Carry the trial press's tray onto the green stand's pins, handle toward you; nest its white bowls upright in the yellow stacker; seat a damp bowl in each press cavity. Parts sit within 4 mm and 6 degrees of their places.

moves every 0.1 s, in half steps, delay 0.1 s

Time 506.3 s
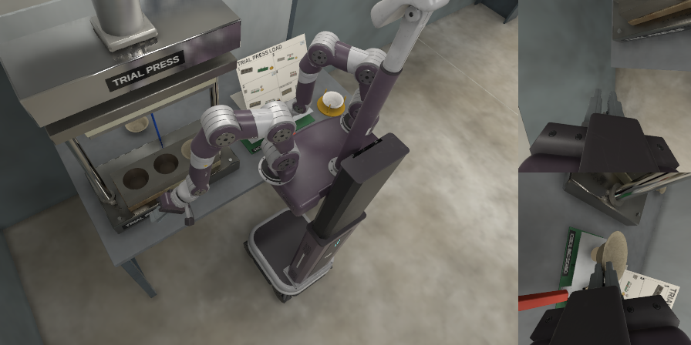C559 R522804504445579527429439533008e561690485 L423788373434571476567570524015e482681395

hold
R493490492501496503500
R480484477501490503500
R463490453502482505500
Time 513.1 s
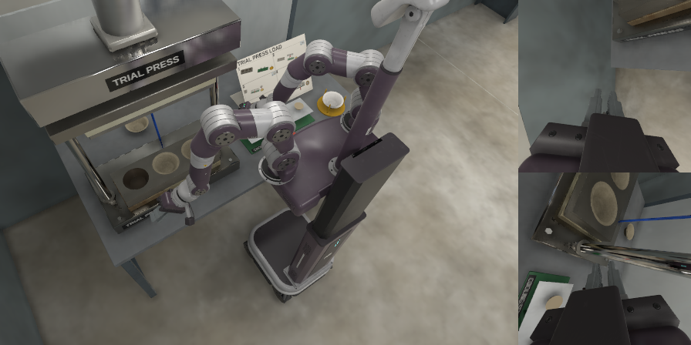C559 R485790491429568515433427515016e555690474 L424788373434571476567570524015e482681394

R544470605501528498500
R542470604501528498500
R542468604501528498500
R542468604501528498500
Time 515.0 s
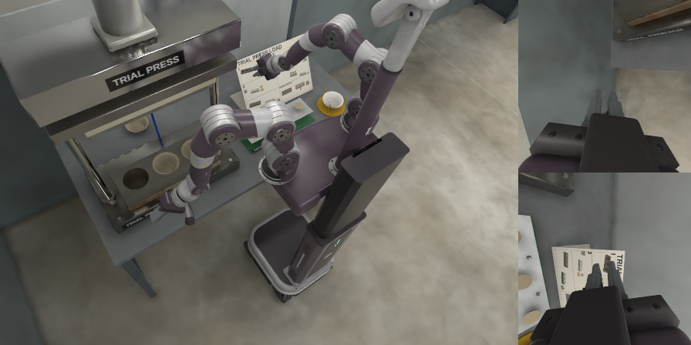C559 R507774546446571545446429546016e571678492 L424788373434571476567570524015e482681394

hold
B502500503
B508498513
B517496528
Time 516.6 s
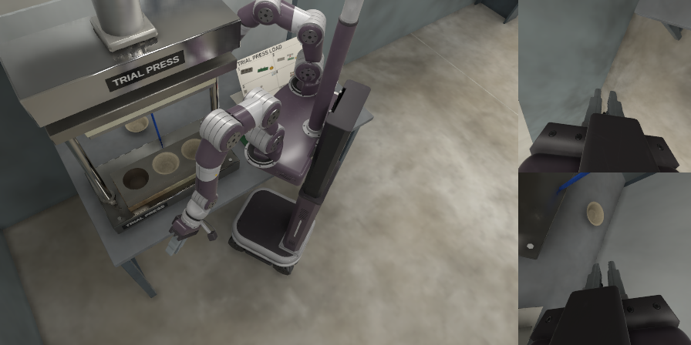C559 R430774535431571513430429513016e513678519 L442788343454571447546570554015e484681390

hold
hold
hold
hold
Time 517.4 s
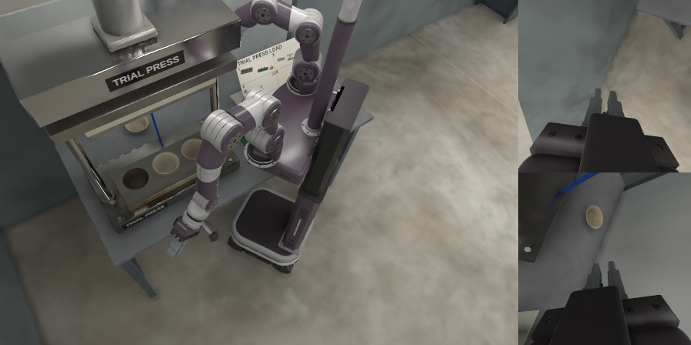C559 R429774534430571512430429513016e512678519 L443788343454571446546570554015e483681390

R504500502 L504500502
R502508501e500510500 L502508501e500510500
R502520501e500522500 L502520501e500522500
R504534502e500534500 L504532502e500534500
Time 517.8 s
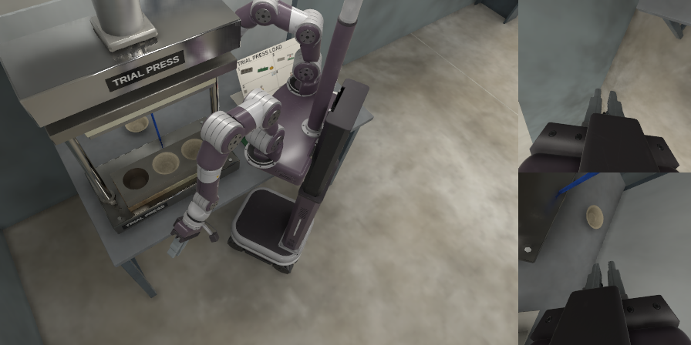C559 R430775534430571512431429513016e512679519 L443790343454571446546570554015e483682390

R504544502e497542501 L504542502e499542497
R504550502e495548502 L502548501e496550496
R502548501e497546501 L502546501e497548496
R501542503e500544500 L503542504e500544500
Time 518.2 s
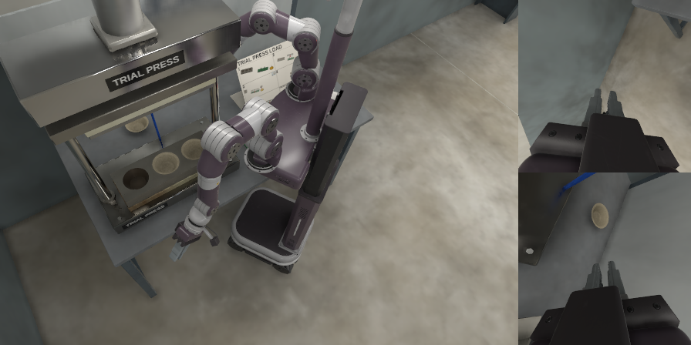C559 R430785534430571512430429513016e511688520 L443799343454571446546570554015e483691389

R502538501e503542499 L503538504e501542503
R504542502e500544500 L502540501e500544500
R504542502e500544500 L502542501e500544500
R502544501e500544500 L502544501e500546500
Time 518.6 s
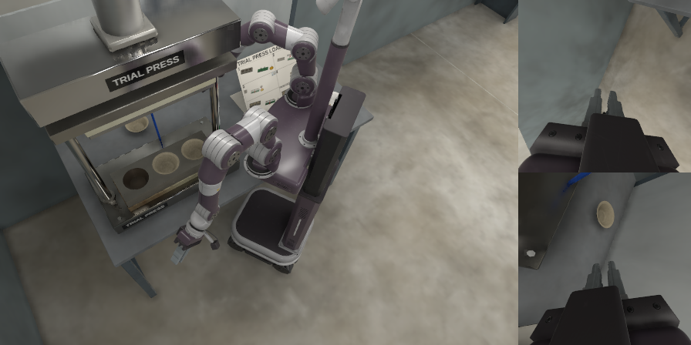C559 R430795534430571512430429513016e511698520 L443809343454571446546570554015e483701389

R502542501e500544500 L502542501e500546500
R502542501e500544500 L504542502e500544500
R504538502e502542501 L504538502e502540501
R504540502e502542501 L504538502e500540500
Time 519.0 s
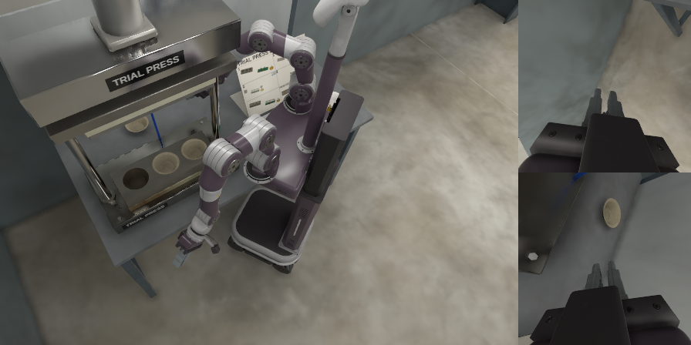C559 R430805534430571512431429513016e511709520 L443820343454571446546570554015e483713389

R502538501e500540500 L502536501e500540500
R502530501e503536499 L502530501e503534504
R502518501e507524499 L502518501e506522505
hold
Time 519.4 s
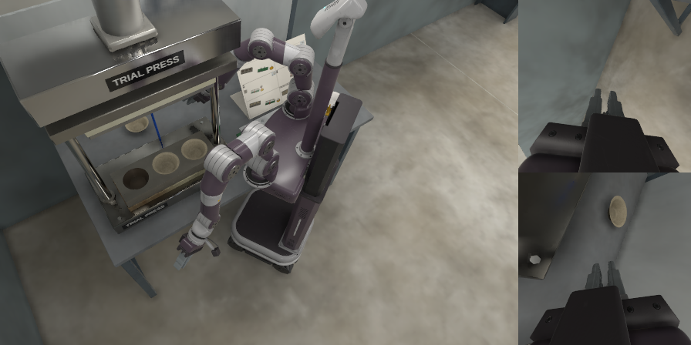C559 R430812534430571512431429513016e511716519 L443826343454571446546570554015e483719390

hold
hold
hold
hold
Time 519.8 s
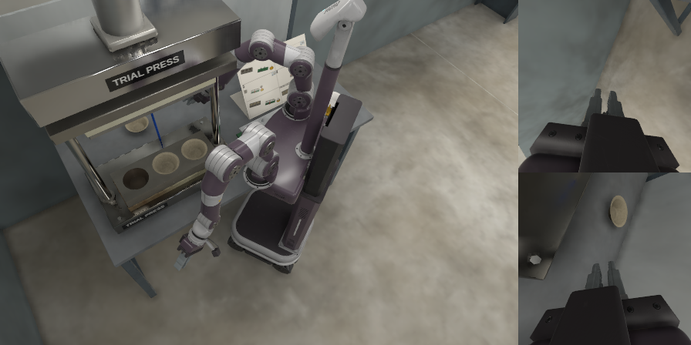C559 R430812534430571512431429513016e512717519 L443826343454571447546570554015e483720390

R504494497499500502511
R501492494501498503500
R478508487502496505500
R447526480501494507500
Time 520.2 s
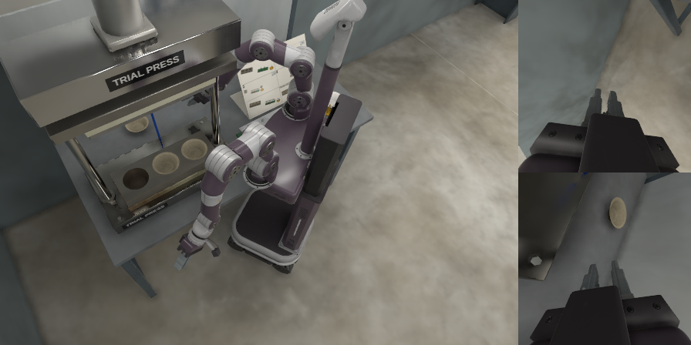C559 R428812532429569512432428511027e511718519 L443826343454571446546570554015e483720390

R424544478500492509500
R412554474500492509500
R411558473502492510500
R411556473502492510500
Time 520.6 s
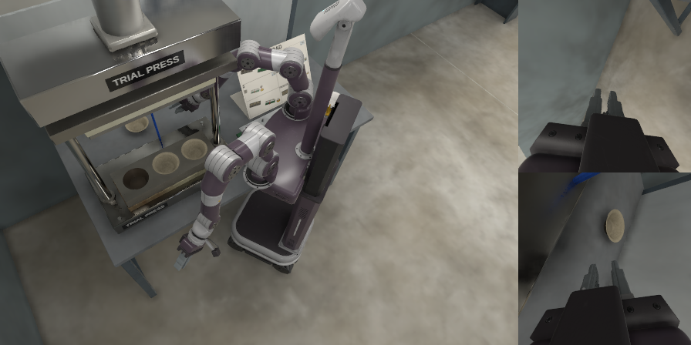C559 R412822528425566509435425508027e501728518 L443826343454571446546570554015e483720390

R412556474499492511500
R418554477500494509500
R438542485501496507500
R459528493
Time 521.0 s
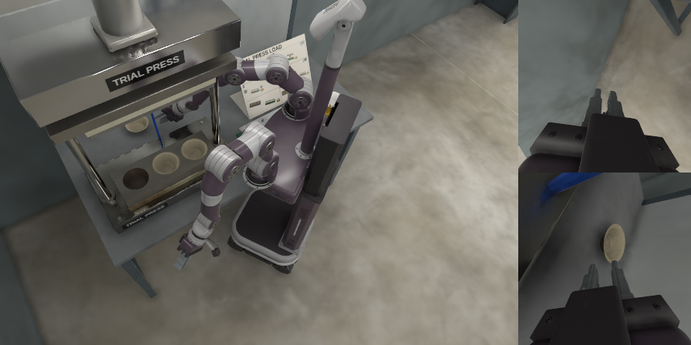C559 R393834522421562505438421504027e488747516 L443826343454571446546570554015e483720390

R480514499
hold
hold
hold
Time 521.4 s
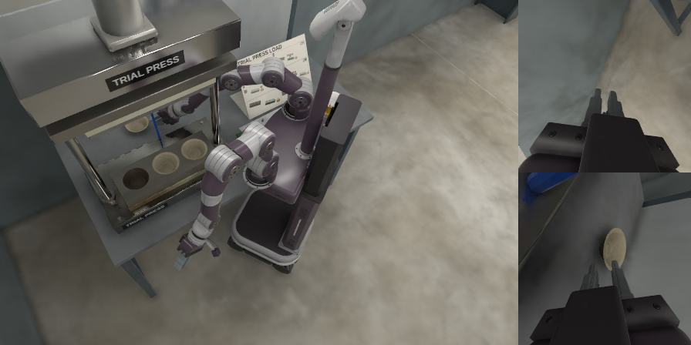C559 R389837522421561505440420504027e485754516 L443826343454571446546570554015e484720390

R488506501499500502500
R474516503
R467524504501500503500
R467524504500500504500
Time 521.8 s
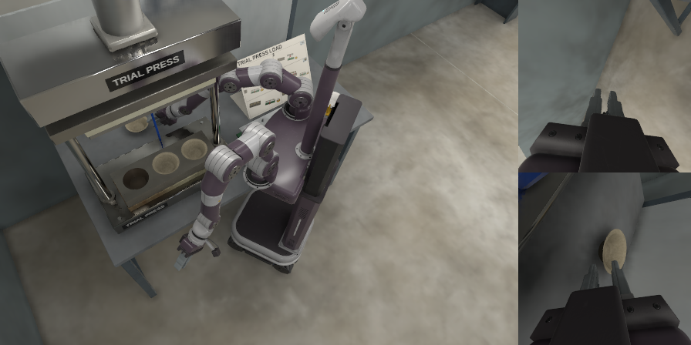C559 R384840522420560505440420504027e483761516 L443826343454571446546570554015e483720390

R472520502
R481514502
R490504502
hold
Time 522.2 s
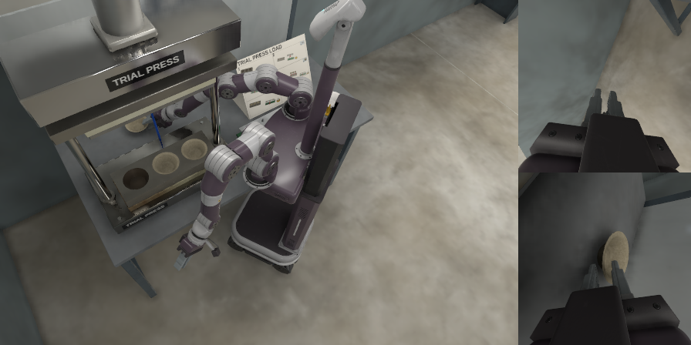C559 R379844523419559505441419504027e481767516 L443826343454571446546570554015e484720390

hold
hold
R502498501500500500474
hold
hold
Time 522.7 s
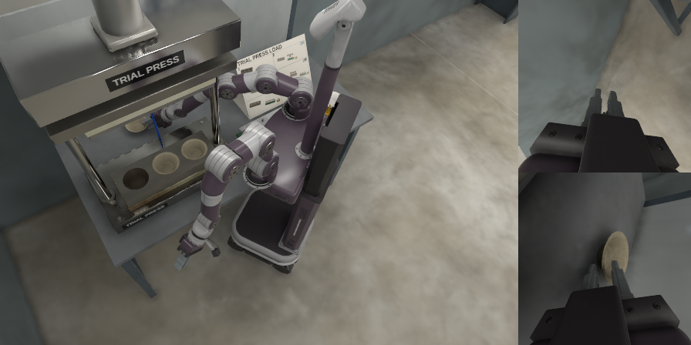C559 R379844523419559505441419504021e481768516 L443826343454571446546570554015e483720390

hold
R504492502
R504478502
R504466502
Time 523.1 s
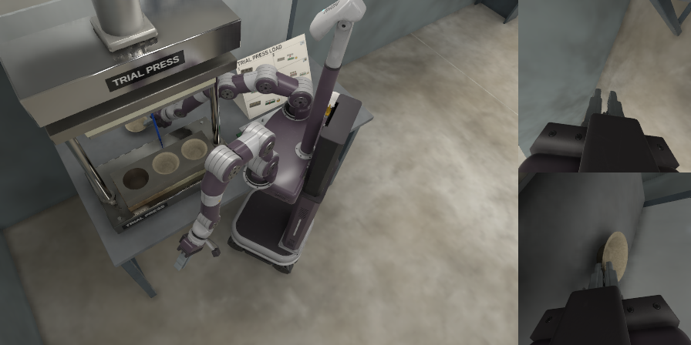C559 R379843523419559505441419504007e481767516 L443826343454571446546570554015e483720390

R502462501
R502472501
R502486501
hold
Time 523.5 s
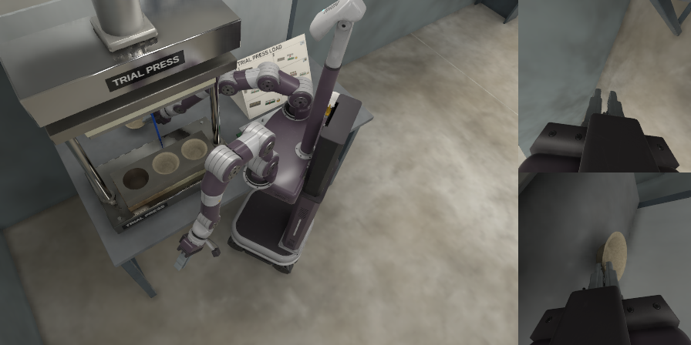C559 R379837523419559505441419504007e482762516 L443826343454571446546570554015e483720390

hold
R509478509500502500500
R519458521500504500500
R534440539500508500500
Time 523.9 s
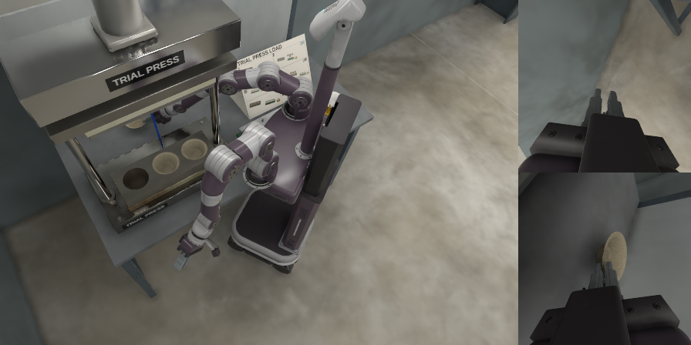C559 R380835523419559505441419504007e482760516 L443827343454571446546570554015e483720390

R548432555501510498500
R558428563501512498500
R564430568500512500500
R567432567500512500500
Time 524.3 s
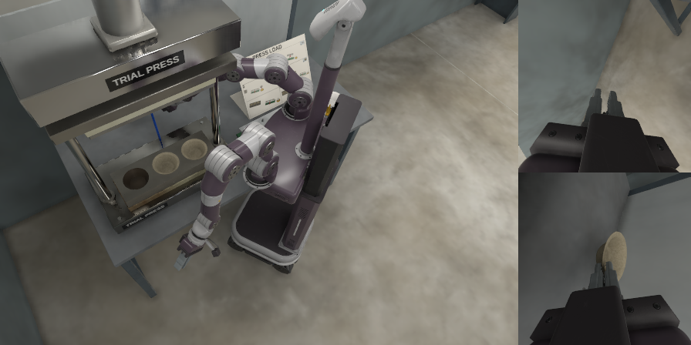C559 R389822533420559511442419508007e488744520 L443826343454571446546570554015e483720390

R571432564501514498500
R572434561501514498500
R575434560500514500500
R578436559500514500500
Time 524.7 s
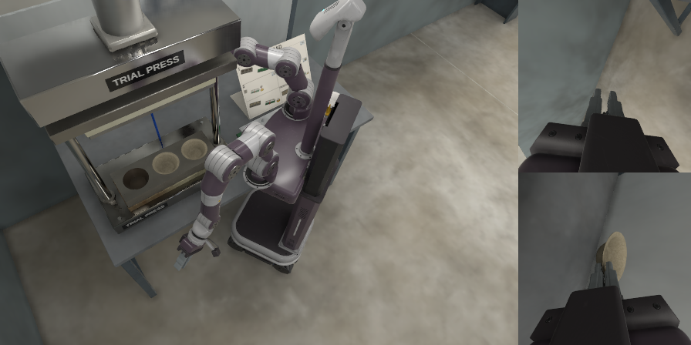C559 R406806548421559519443419514007e503724525 L443826343454571446546570554015e483720390

R579434557501514498500
R581434554499516497500
R583434548498516499500
R583434544500514500500
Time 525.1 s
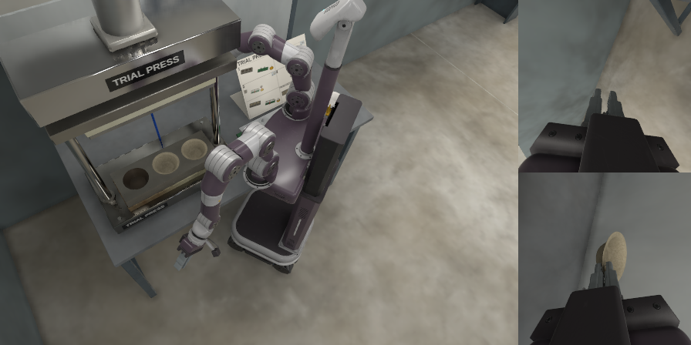C559 R420794558424559526444419519007e514715526 L443826343454571446546570554015e483720390

R580438542501514498500
R564452532501512498500
R545466522500508500500
R522482513
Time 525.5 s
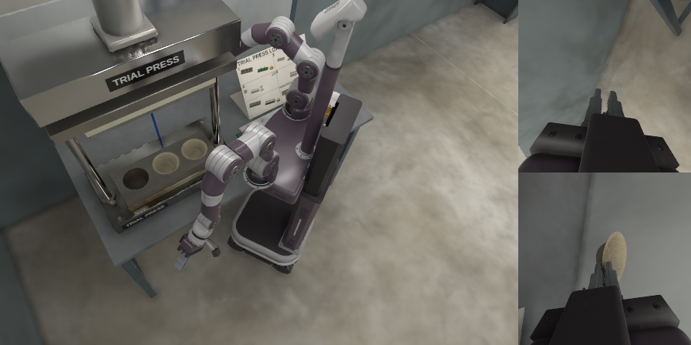C559 R437781565427559534446419525007e530704523 L443826343454571446546570554015e483720390

R508494506
hold
hold
hold
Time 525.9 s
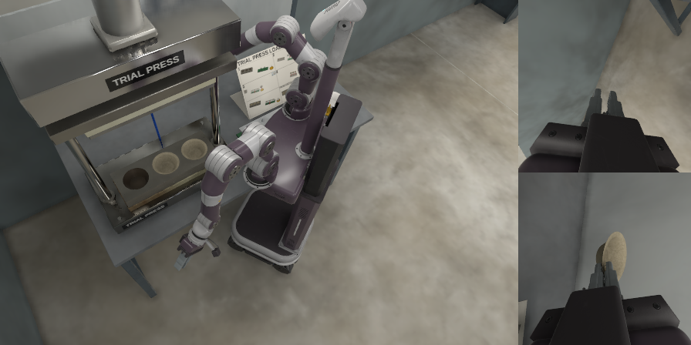C559 R439780566427559535447419525007e531704523 L443826343454571446546570554015e483720390

B497504497
B492511491
B486518484
B480525477
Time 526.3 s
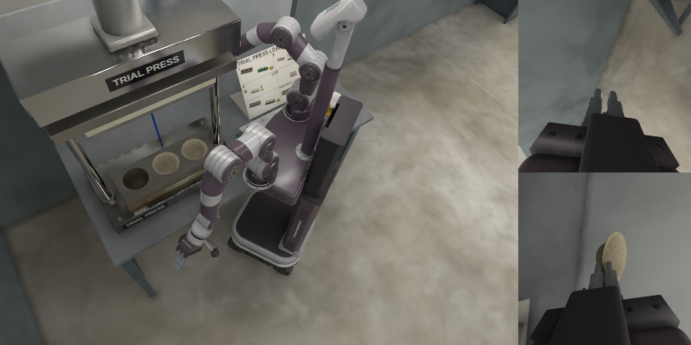C559 R441780566428559536447419526007e532704521 L442826342453571447547571553015e483720388

B475533471
B471539466
B468545462
B464549458
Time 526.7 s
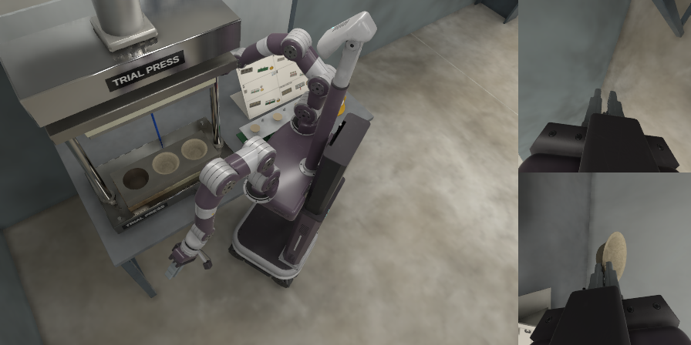C559 R455780556431559542450419531007e541704506 L435826333449571452551571549015e480720378

B462553454
B460555452
B459556451
B459556451
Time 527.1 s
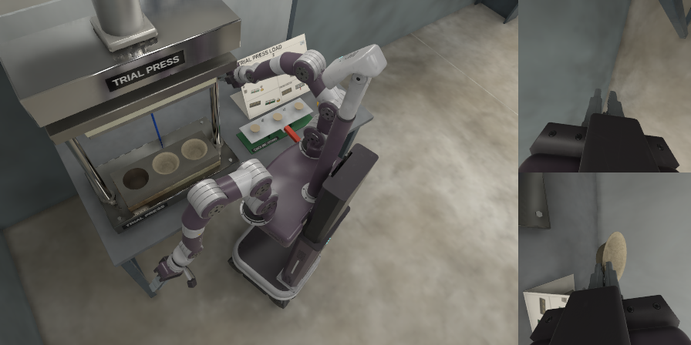C559 R473780540438559551454419537007e550704479 L422826322442571459558570541015e474720360

B460556452
B462554455
B464550457
B467545461
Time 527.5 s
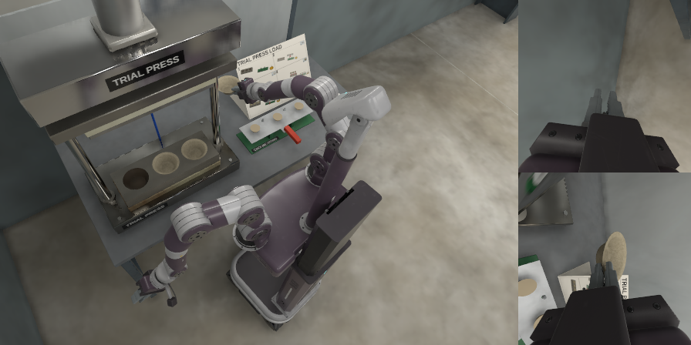C559 R489779521445559560460419543007e557704450 L408826312437571468563570533015e464720343

R502500505500502500500 B471540465
B475533471
R502502505 B480527476
B485520483
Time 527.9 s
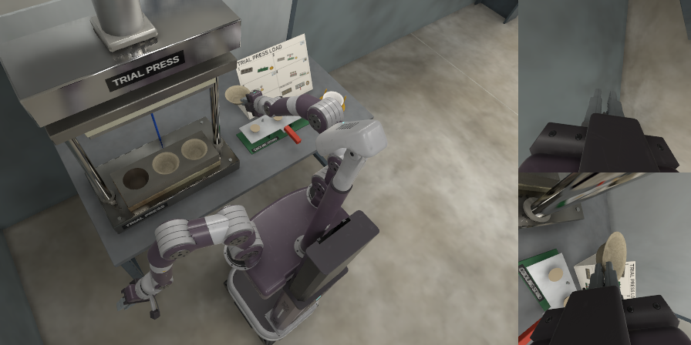C559 R498779507452559565465419547007e559704428 L397827307435571474566570527015e456720332

B491512489
hold
hold
hold
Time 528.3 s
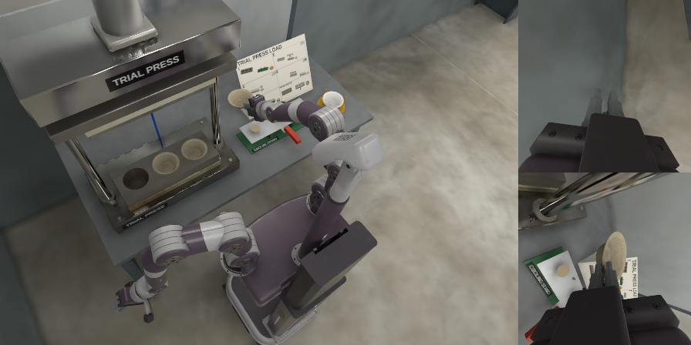C559 R500779503454559567466419548007e559704420 L394826306434571476567570525015e453720328

hold
hold
hold
hold
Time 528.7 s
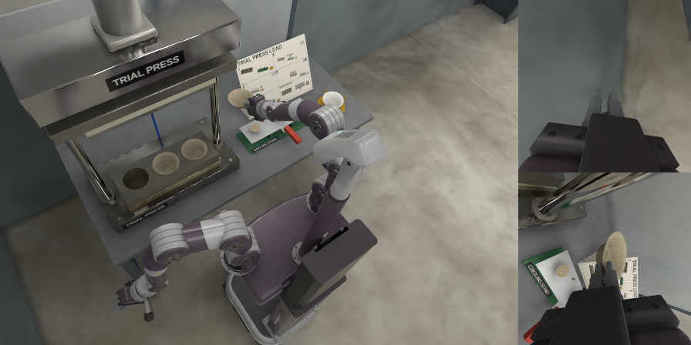C559 R500780503454559566466419548007e559704420 L394827306434571476567570525015e452720328

hold
R505492485500498500500
R507484463500496500500e514478476 Le502500501
R507488432500492500500
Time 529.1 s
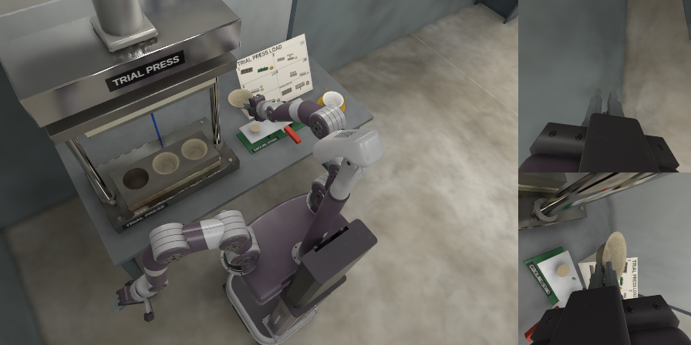C559 R501779501454559566466419548007e560703419 L394826307434571476567570525015e452720328

R504498408498486499500
R492508395498480499500
R476512392498476499500
R454518399498472499500
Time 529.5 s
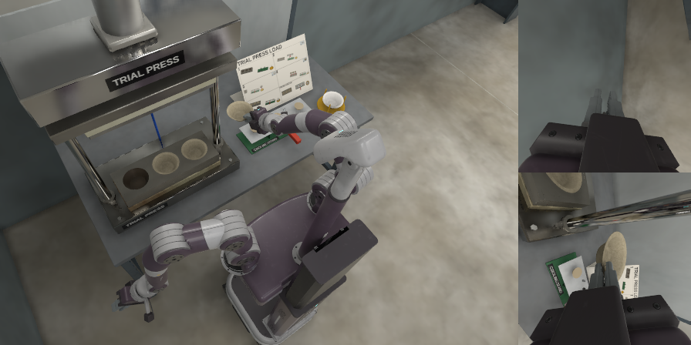C559 R500779482447559561460419544007e565699410 L394826306434571476566570525015e453720328

R434520409496470498500
R419520421496470500500
R408518434497470501500
R401518444499472502500
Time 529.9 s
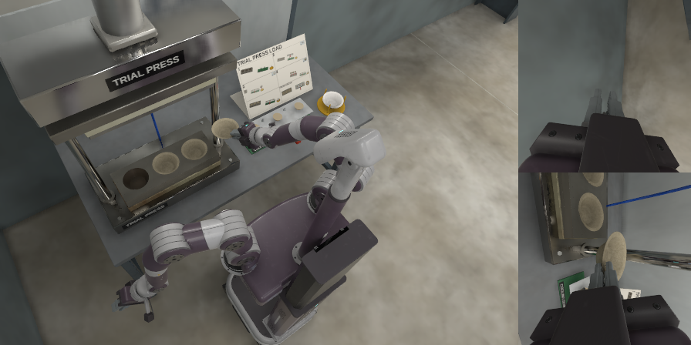C559 R483783463435560547450420534007e561699408 L394826306434571476566570525015e453720328

R400516450499474502500
R398514454500476500500
R398512458500478500500
R398512458499482502500
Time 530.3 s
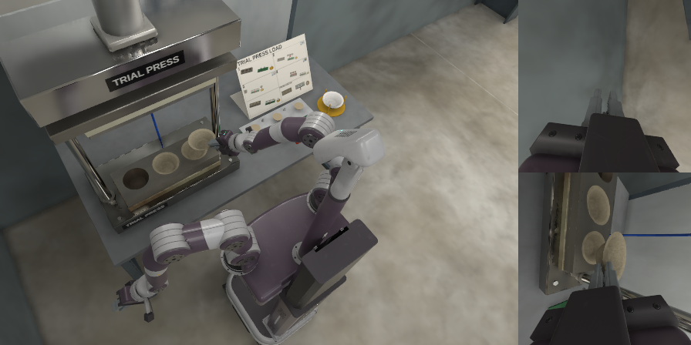C559 R463786454430561536445421527007e551703411 L394826307434571476566570525015e453720328

R400514459499482502500
R400514459499482502500
R400514459499484502500
R401514457500486500500
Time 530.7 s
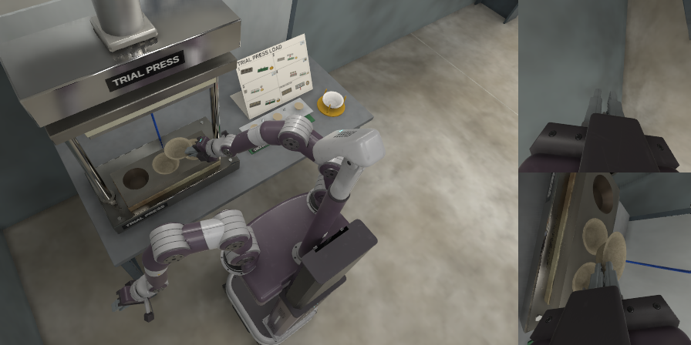C559 R439790445425561526442421519007e533711413 L394826307434571476566570525015e453720328

R402514455500486500500
R402516454499486502500
R402518454499486502500
R406520455501488503500
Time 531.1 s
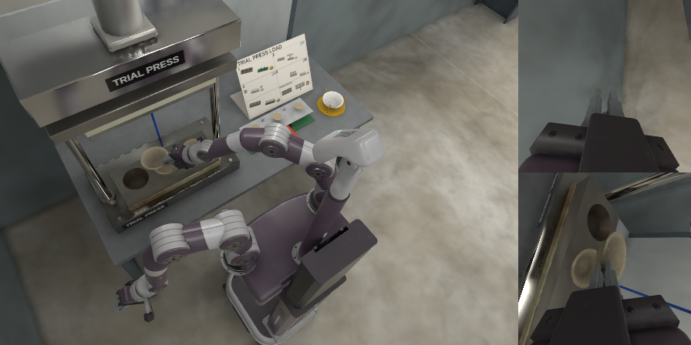C559 R420793437424562519440421515007e522718412 L394826307434571476566570525015e453720328

R414524457501490503500
R436524466499492502500
R462520479
R483512489501498503500
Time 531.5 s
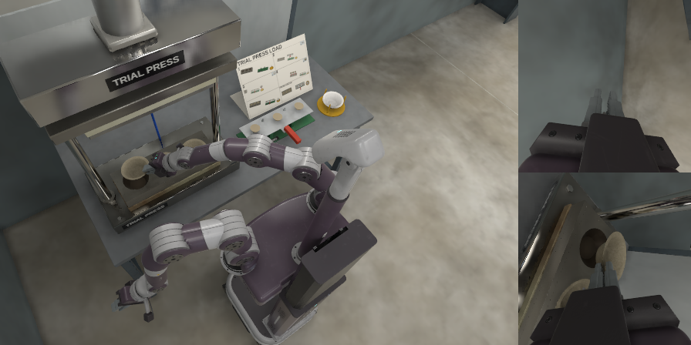C559 R403799430423562514439422511007e510731410 L394827307434571476567570525015e453720328

R497502496
hold
hold
R501512498500498496500
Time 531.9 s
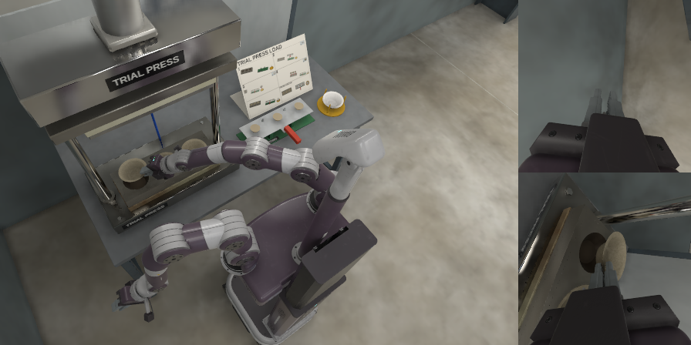C559 R402800429422561514440421510007e508734410 L394826307434571476566570525015e453720328

R498526495499498493500
R500536496498498495500
R502538496499498497500
R503534499
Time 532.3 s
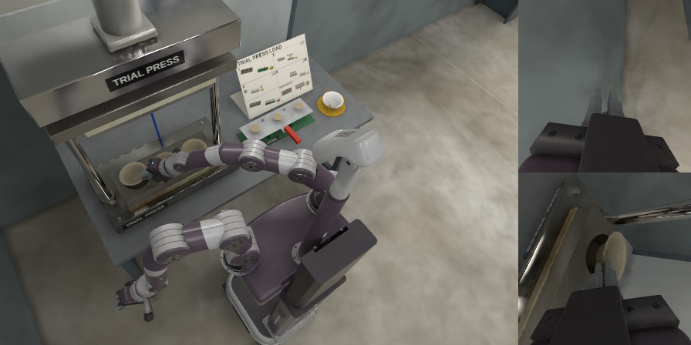C559 R401807428425565512436424510007e506739410 L394827307434571476567570525015e453720328

R503524499
R504512500
hold
hold
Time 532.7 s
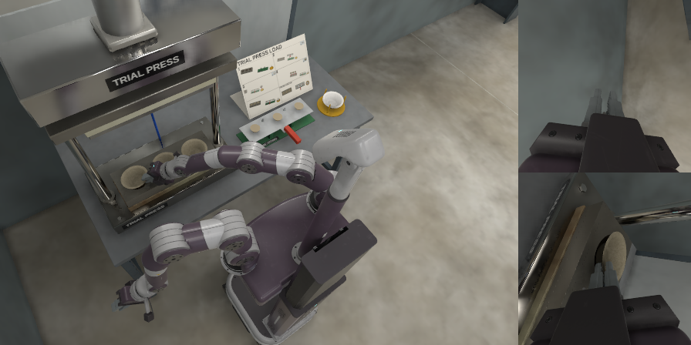C559 R401811428425565512436424510007e505741410 L394826307434571476567570525015e453720328

R504498502500500500510
R504498502500500500509
hold
R503498499
R509498500
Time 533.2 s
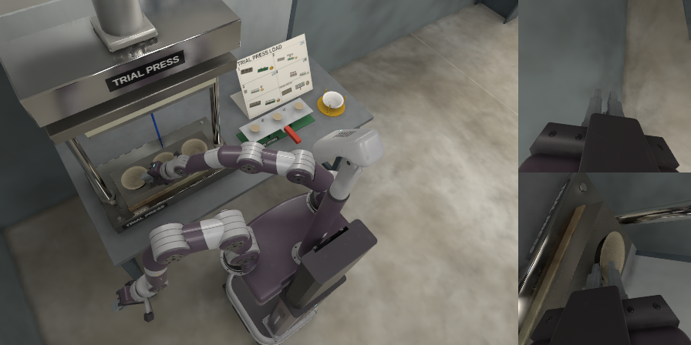C559 R401811428425565512436424510016e505741410 L394826307434571476567570525015e453720328

R519498498500502500500
R530490497
R539480493
R541472494
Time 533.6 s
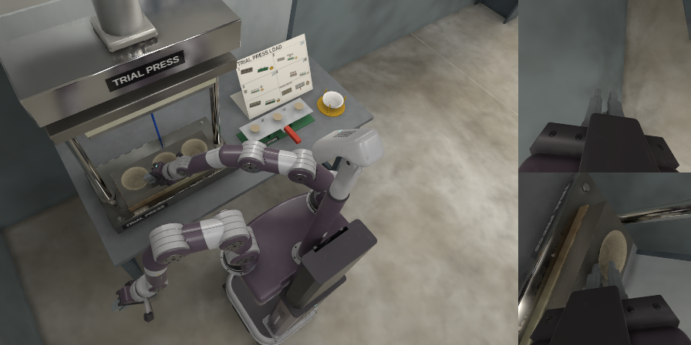C559 R404810428425565513436424510016e507738410 L394827307434571476567570525015e453720328

R536472496
R526480497
R513490500
R504496500
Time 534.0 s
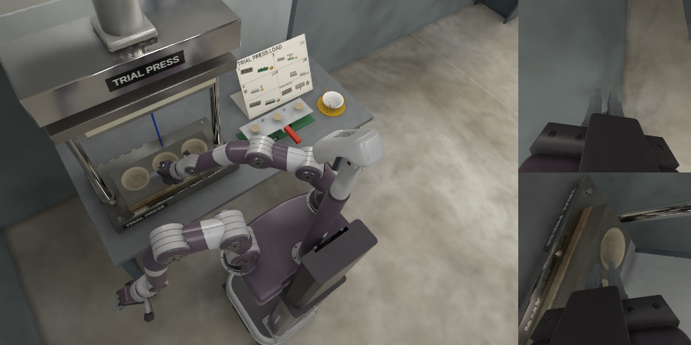C559 R411805426425564513436424510016e512730409 L394826307434571476566570525015e453720328

Re510514498
Re510514498
hold
hold
R516488504498502499540 L503498499500500500540
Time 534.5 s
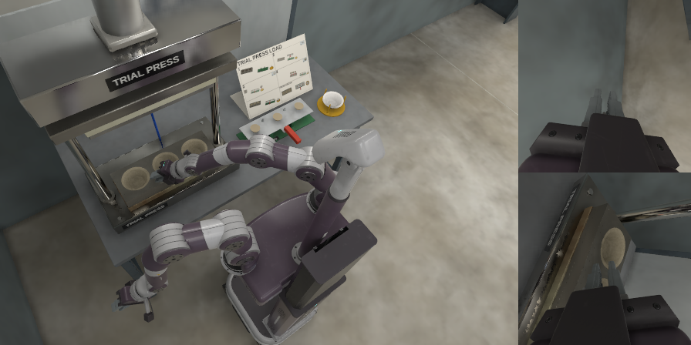C559 R411805426425565513436424510016e512730409 L394826307434571476567570525015e453720328

R532476512497502496540 L503498499500500500540
R551464523497506492540 L503496499500500500540
R565458535496508489511 L502496501500500500512
R572454543496510489500
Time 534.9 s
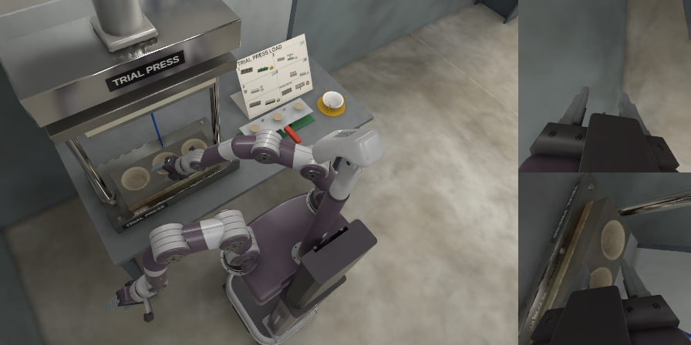C559 R419800429428568514434426514060e516724409 L394826306434571476567570525060e453720328

R572458543497512487500
R557468533497510487500 L503498499
R538478523498506490500
R519490512
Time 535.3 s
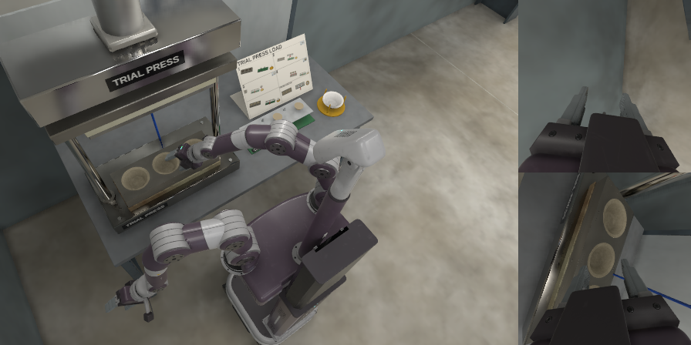C559 R433792437435574518429433520060e527713411 L394826306434571476567570525060e453720328

R508496506
R504498502500502500500
hold
hold
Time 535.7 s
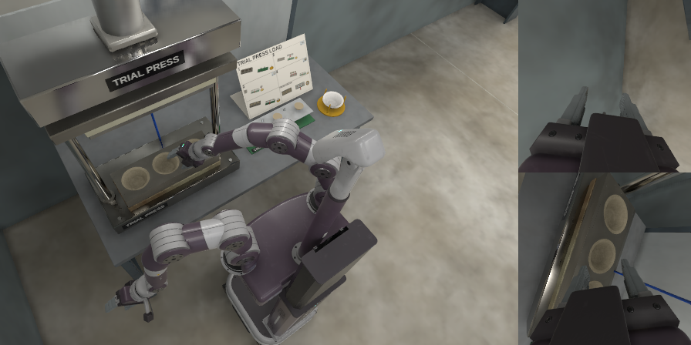C559 R433792438436574518429433521060e527712411 L394826306434571476567570525060e453720328

hold
hold
hold
hold
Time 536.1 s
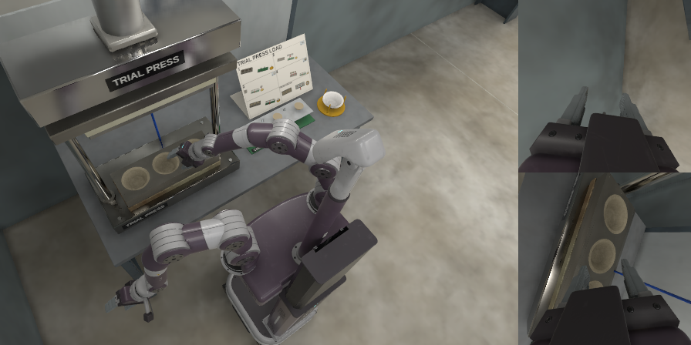C559 R433792438436574518429433521060e527712411 L394826306434571476567570525060e453720328

hold
hold
hold
